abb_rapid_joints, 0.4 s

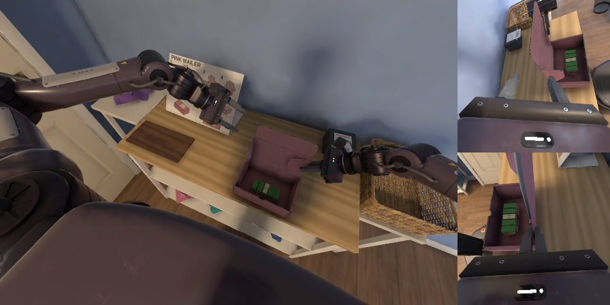R joints 84 48 -108 90 -35 28 49, 518 -87 153, 0 71 -71, 100 0 0, 4. L joints 86 76 -91 113 -40 21 31, 510 176 290, 30 -72 -63, -89 2 -45, 56. Torso joints 802. Base. Camera 121 31 702, 51 24 -82, 42 -91 0
T_ROB_R: MoveAbsJ [83.7,47.8,-107.5,90.3,-35.0,28.0,49.2], vmax, fine, tool0;
T_ROB_R: g_MoveTo 4.3;
T_ROB_L: MoveAbsJ [86.3,76.4,-91.2,112.9,-39.9,21.4,31.5], vmax, fine, tool0;
T_ROB_L: g_MoveTo 56.3;
Set_torso [802.4];
Set_base [0.0,0.0,0.0];

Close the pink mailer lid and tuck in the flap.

T_ROB_R: MoveAbsJ [83.7,47.7,-107.6,90.1,-35.1,28.0,49.3], vmax, fine, tool0;
T_ROB_R: g_MoveTo 0.0;
T_ROB_L: MoveAbsJ [75.8,83.5,-93.3,125.1,-6.9,5.4,6.3], vmax, fine, tool0;
Set_base [-0.1,-0.1,0.0];
